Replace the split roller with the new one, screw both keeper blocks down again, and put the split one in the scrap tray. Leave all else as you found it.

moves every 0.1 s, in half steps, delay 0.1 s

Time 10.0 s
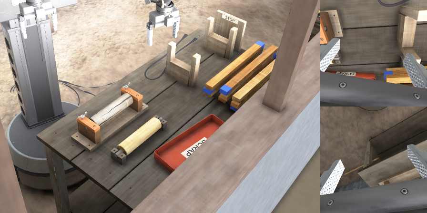C541 R396714590500600500583500556110e366634538 L515720600500600500583500556110e512635659

hold
B505500500
B517500500
B532500500
B546500500
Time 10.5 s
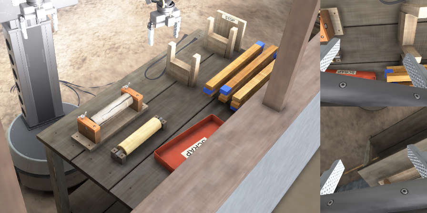C541 R399713586500600499583500556110e370634533 L518719595500600499583500556110e516635654

B553500500
B554500500
B549500500
B538500500
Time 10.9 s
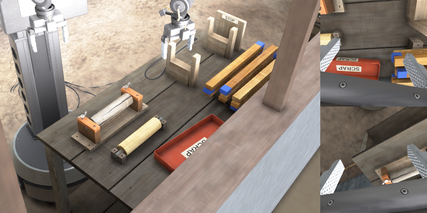C541 R413714565500600500583500556110e382634514 L532721574499600500583500556110e529635635

B523500500
hold
hold
hold
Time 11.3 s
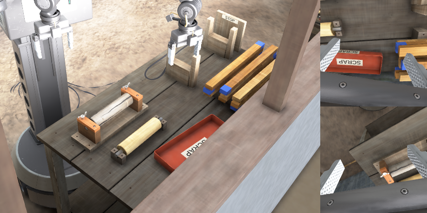C541 R416714561500600500583500556110e385634509 L535721570499600500583500556110e532635630

hold
hold
hold
hold
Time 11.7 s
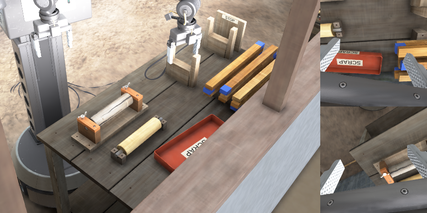C541 R416714561500600500583500556110e385634509 L535721570500600500583500556110e532635630

hold
R503506495500520500460e493486504 L488502503500520500460
R510514485500544500460e486468510 L477510500500544500460
R519522472500576500460e482454516 L464520498500576500460
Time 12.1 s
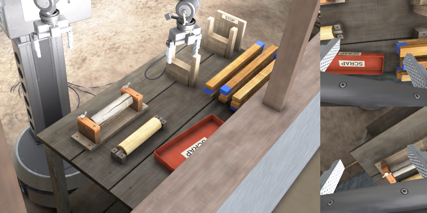C541 R416715560500600500590500544103e384631510 L532721571500600500590500544102e532635630

R524528466500598500460e490478507 L453524496500598500460
R525532464500608500473e498508494 L448526498500608500500
R525534464499608498500e504528486 L446526501500608500500e499508488
R527534461499610498500e506532484 L446526499500610500500e503516487
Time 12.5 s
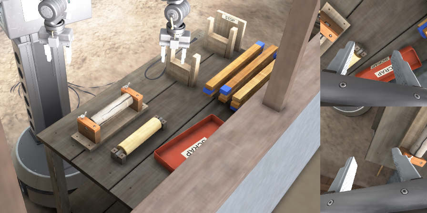C541 R422721553500600500596500473062e383630510 L522727571500600500596500473062e531635627

R527534461500610500500e506534484 L448526498500610500500e497512482
R529534463500610500500 L448528500500612500500e492502477
R525534464500610500500e507520494 L446526501500610500500
R525532464498610499500e505510496 L446526499500610500500
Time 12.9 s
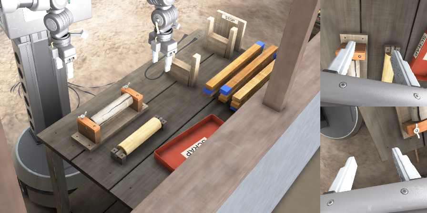C541 R427728545499600501550501413062e385637507 L512732570500600500550500413062e530636623

R527532461498612499500e507518496 L444526499500612500500
R527534463500612500500e508532492 L446528501500612500500e496522472
R527534463500610500500 L448526500500610500500e498528471
R527534463500608500500 L448526498501610502500e491520467
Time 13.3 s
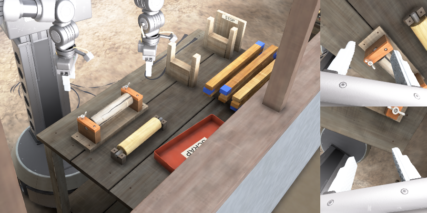C541 R433735538499600500474500403062e386642506 L501738570500600500474500403062e528639617

R529534463498610499500 L446526499500612500500e483508461
R525534462498610499500 L446526499500610500500e478506458
R525532464500610500500e510520499 L446526501500608500500
R525534464500612500500e511518501 L446528501500612500500
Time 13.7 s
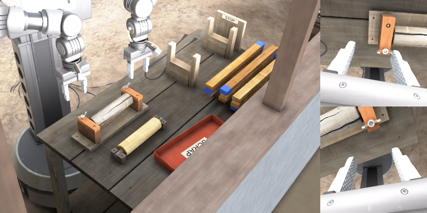C541 R438742530500600500414500449062e388649505 L490743570500600500414500450062e524640608

R527530463498608501500 L448526500500608500500
R523526471498588499500 L458522499500590500500
R515518479499562498500 L471514500500562500500
R507510490500534500500 L485506500500532500500
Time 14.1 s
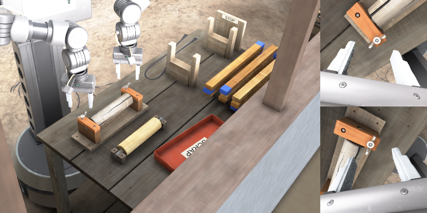C541 R443748524500600500400500510062e390655504 L481748570500600500401500511062e520643601

hold
L498500501
hold
L500500500500500500500
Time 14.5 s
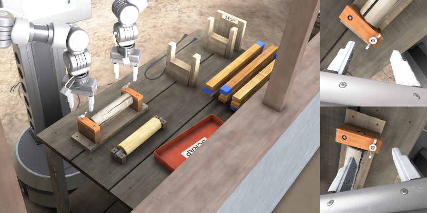C541 R443748524499600500401499515062e391655504 L480748570500600500401500515062e519643600

R499512498499500498468 L499510498500500500468
R499532498 L501532498
R499546496500500500500 L503548495
R499546498 L503548495
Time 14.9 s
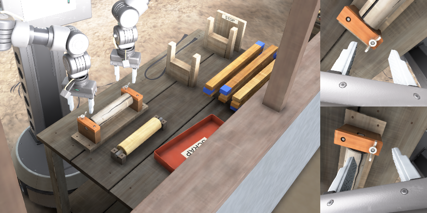C541 R443753523500600500401500515048e391659504 L480753569500600500401500515041e520647599

R501534498 L501534498
R500516500
L499502502
hold
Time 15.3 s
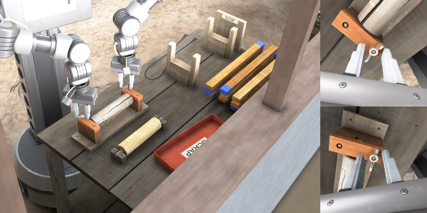C541 R443758523500600500401500515030e392663504 L481758569500600500401500515030e520651597

R498500501500500500494 L500500500500500500494
R500500500 Le498494499
hold
hold
